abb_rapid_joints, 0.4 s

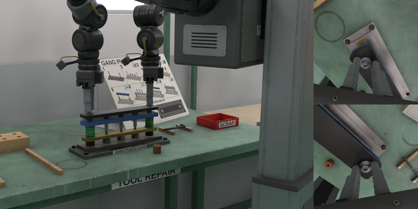R joints 94 17 -110 117 -71 -6 151, 423 -122 1009, 0 0 -100, 61 -79 0, 21. L joints 105 7 -130 101 -50 8 -150, 497 98 1010, 0 0 -100, 47 -88 0, 21. Torso joints 873. Base. Camera -501 1135 1293, 57 -80 -19, -81 -58 1
T_ROB_R: MoveAbsJ [93.8,16.8,-110.2,117.5,-71.2,-5.8,151.3], vmax, fine, tool0;
T_ROB_R: g_MoveTo 21.4;
T_ROB_L: MoveAbsJ [105.1,6.7,-129.5,101.1,-50.3,8.1,-149.9], vmax, fine, tool0;
T_ROB_L: g_MoveTo 21.4;
Set_torso [872.7];
Set_base [0.0,0.0,0.0];

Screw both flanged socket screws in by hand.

T_ROB_R: MoveAbsJ [94.8,16.3,-111.7,117.0,-69.8,-4.7,107.5], vmax, fine, tool0;
T_ROB_L: MoveAbsJ [101.6,8.9,-123.2,100.5,-57.3,5.9,-108.3], vmax, fine, tool0;
